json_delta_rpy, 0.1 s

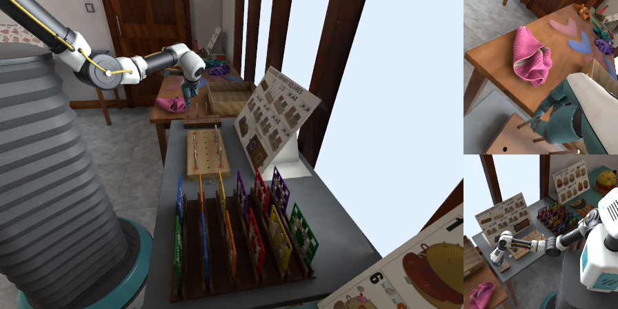R 568 -140 86, 3 5 -100, 56 82 6, 0, tips 15 39 124, 16 56 125, 6 43 72, -10 40 63, -21 39 57. Base. Camera -79 -847 445, 68 48 -56, 59 -81 3

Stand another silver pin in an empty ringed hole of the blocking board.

{"arm": {"middle": {"middle_x": 0.0, "middle_y": 0.0, "middle_z": -1.2}, "ring": {"ring_x": 0.0, "ring_y": -0.1, "ring_z": -1.3}}}
